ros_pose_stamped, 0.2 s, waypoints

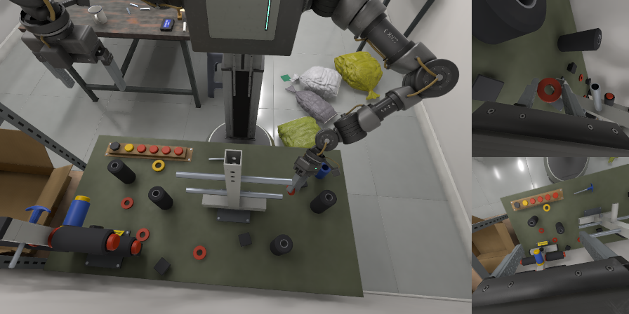R 472 -313 517, 0 0 -100, 0 100 0, 110. L 542 221 107, 62 -39 -68, 35 -64 69, 46. Base. Camera 823 27 884, -45 -3 -89, -7 100 0
right_pose: {position: {x: 0.4719, y: -0.3129, z: 0.5170}, orientation: {x: 0.000, y: -1.000, z: 0.000, w: 0.000}}
right_gripper: {position: 0.1100}
left_pose: {position: {x: 0.5423, y: 0.2205, z: 0.1068}, orientation: {x: 0.869, y: 0.292, z: 0.252, w: 0.311}}
left_gripper: {position: 0.0459}
base: {forward: 0.0000, left: 0.0000, turn_left: 0.000}

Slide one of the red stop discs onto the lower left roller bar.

right_pose: {position: {x: 0.4715, y: -0.3141, z: 0.5169}, orientation: {x: 0.000, y: -1.000, z: 0.000, w: 0.000}}
left_pose: {position: {x: 0.5577, y: 0.2167, z: 0.1253}, orientation: {x: 0.832, y: 0.366, z: 0.178, w: 0.378}}
left_gripper: {position: 0.0362}
